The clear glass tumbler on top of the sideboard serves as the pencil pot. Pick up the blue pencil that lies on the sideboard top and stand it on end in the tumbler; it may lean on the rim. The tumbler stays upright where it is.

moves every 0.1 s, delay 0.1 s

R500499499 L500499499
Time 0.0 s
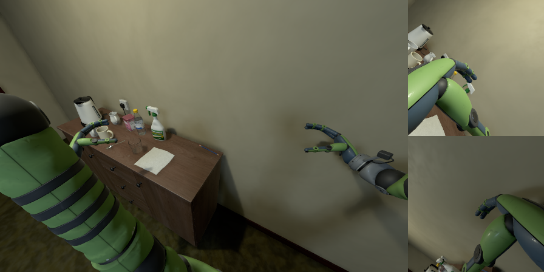C539 R605595362412507547545484588118t515472641i523610644m506610644e617545239 L399596377579502562561513422118t515527641i523390644m506390644e425532290

L504501501500501501500
L510503505500501502500
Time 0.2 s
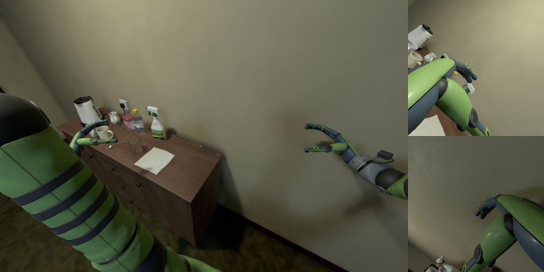C539 R605595362412508547545484588118t515472641i523610644m506610644e617545239 L399596377579502562561513422118t515527641i523390644m506390644e425532290

R500499498 L519506511500503505500
L527509517500504507500
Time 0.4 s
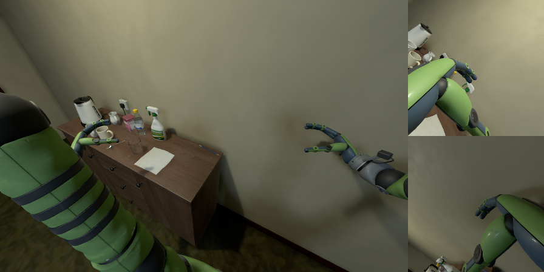C539 R605595362412508547545484588118t515472641i523610644m506610644e617545240 L401597378579503561560514421118t515527641i523390644m506390644e425532291

R500499498 L535513524499505509500
L543516529499506511500
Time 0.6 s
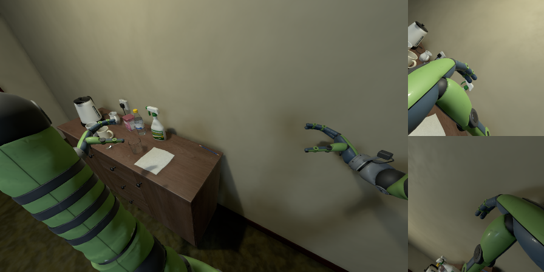C539 R605595362412508547545484588118t515472641i523610644m506610644e617545240 L406599381581507559557516419118t515527641i523390644m506390644e425532291

L549519532499507513500
L552520534499508514500
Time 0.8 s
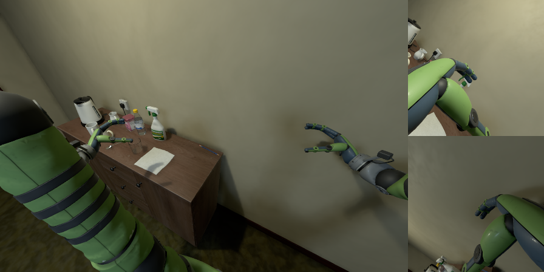C539 R605595362412508547545484588118t515472641i523610644m506610644e617545239 L414603386582513556553519417118t515527641i523390644m506390644e425532292

L553521535498509515500
L553522535498509516500
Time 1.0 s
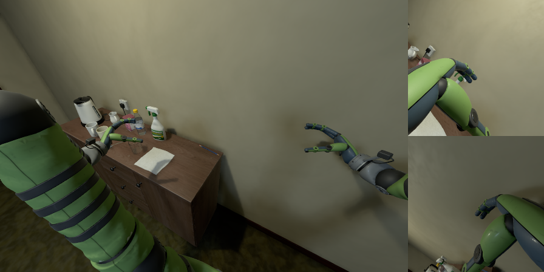C539 R605595362412508547545484588118t515472641i523610644m506610644e617545239 L423607392583520551547523415118t515527641i523390644m506390644e424532293

L553523535498510517500
L553524535499510518500
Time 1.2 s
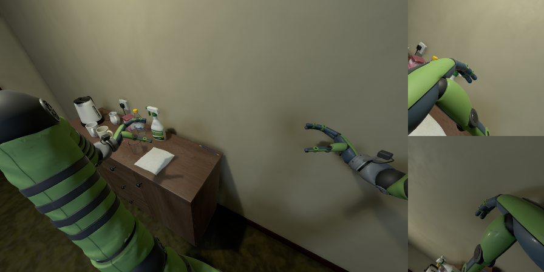C539 R605595362412508547545484588118t515472641i523610644m506610644e617545239 L432611398584529546540526412118t515527641i523390644m506390644e424533296

L553524536499510518500
L553525535499510519500
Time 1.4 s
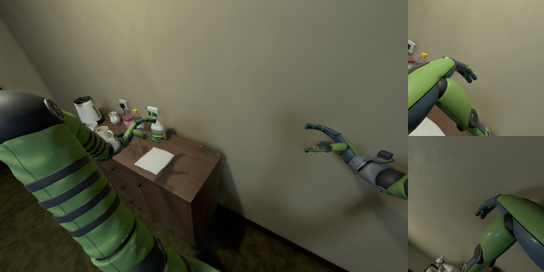C539 R605595362412508547545484588118t515472641i523610644m506610644e617545239 L442616404583538541531529409118t515527641i523390644m506390644e423534299

L553526535498511519500
L552527533498511520500
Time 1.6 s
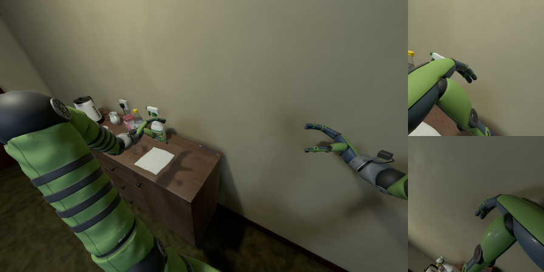C539 R605595362412508547545484588118t515472641i523610644m506610644e617545239 L451621410581547535522531408118t515527641i523390644m506390644e422536303

L549527532498511521500
L547527530499512521500
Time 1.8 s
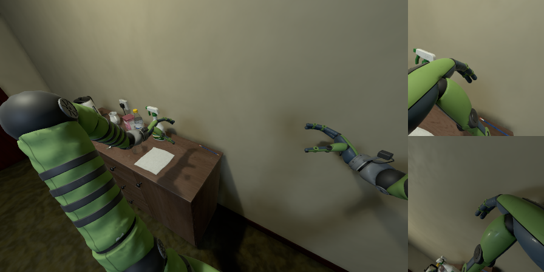C539 R605595362412508547545484588118t515472641i523610644m506610644e617545239 L459627416577557529511532406118t515527641i523390644m506390644e422538308

L543527528499512521500e500516531
L540527526499512521500e501517531
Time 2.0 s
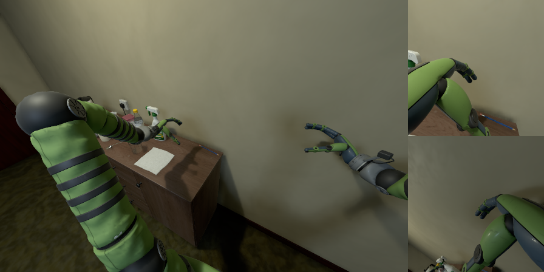C539 R605595361412508547545484588118t515472641i523610644m506610644e617545239 L467632420571566523500532405118t515527641i523390644m506390644e422541313

L536527523498511521500
L533527520498511521500
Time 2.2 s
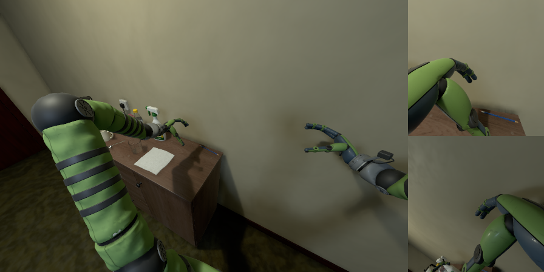C539 R604595361412508547545484588118t515472641i523610644m506610644e617545239 L474638424564575517490531405118t515527641i523390644m506390644e422544319

L530527518499511521500
L526526516499512521500
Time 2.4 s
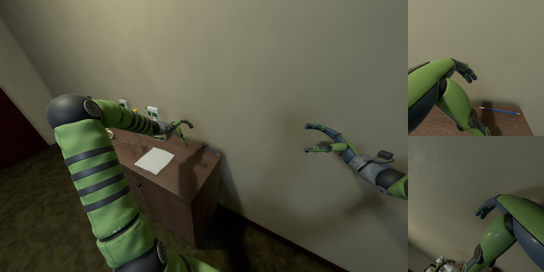C539 R604595361412508547545484588118t515472641i523610644m506610644e617545239 L479643428555583512479527406118t515527641i523390644m506390644e423546324

L522526513499512521500
L519526511498512521500
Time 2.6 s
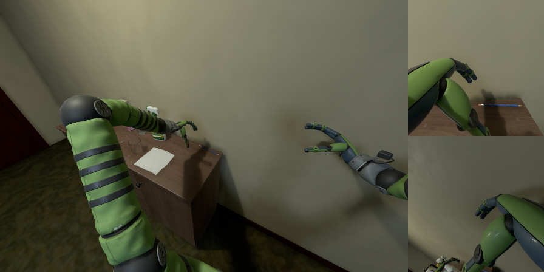C539 R604595361412508547545484588118t515472641i523610644m506610644e617545239 L483648430545589508469524408118t515527641i523390644m506390644e426549329

L515525508499511520500
L511522505499510518500
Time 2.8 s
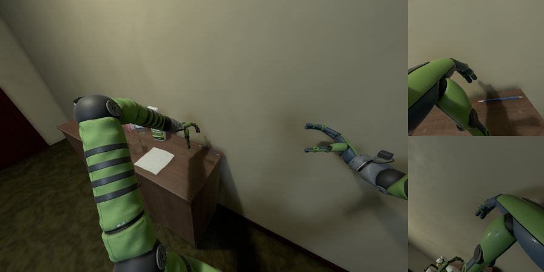C539 R604595361412508547545484588118t515472641i523610644m506610644e617545239 L485654432535594504460518410118t515527641i523390644m506390644e430551333

L507518502499508515500
L504514501499507512500
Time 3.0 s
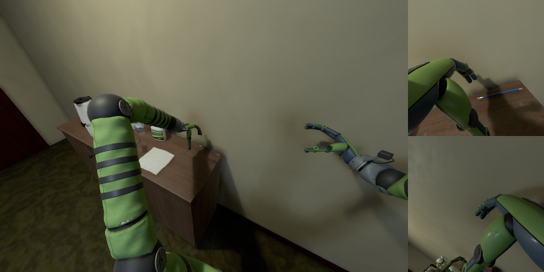C539 R604595361412508547545484588118t515472641i523610644m506610644e617545239 L487658433525597501453513413118t515527641i523390644m506390644e436552336

L503510500499504508500
L501505499500502504500
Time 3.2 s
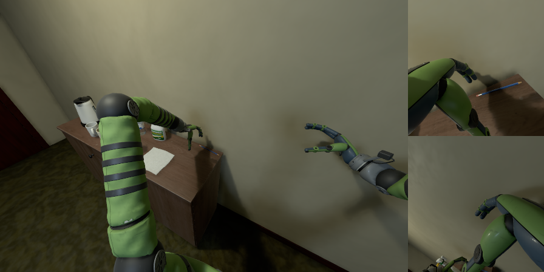C539 R604595361412508547545484588118t515472641i523610644m506610644e616545239 L487660433518598500449509414118t515527641i523390644m506390644e440552338

hold
hold
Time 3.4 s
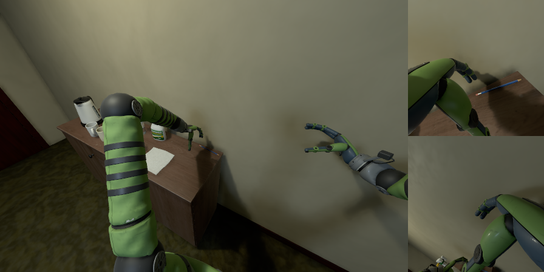C539 R604595361412508547545484588118t515472641i523610644m506610644e616545239 L487661433516599500448508415118t515527641i523390644m506390644e442552339

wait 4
L500498498
hold
hold
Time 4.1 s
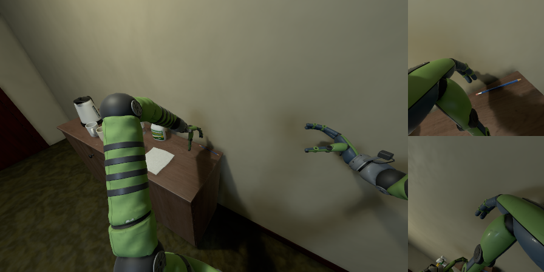C539 R604595361412508547545484588118t515472641i523610644m506610644e617545239 L487661433516599500448508415118t515527641i523390644m506390644e442552339

hold
L505501498500501501500
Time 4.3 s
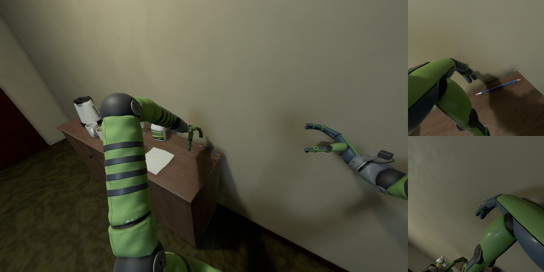C539 R604595361412508547545484588118t515472641i523610644m506610644e617545239 L487661433516599500448508415118t515527641i523390644m506390644e442552339

L512505497500502503500
L520509496500503504500
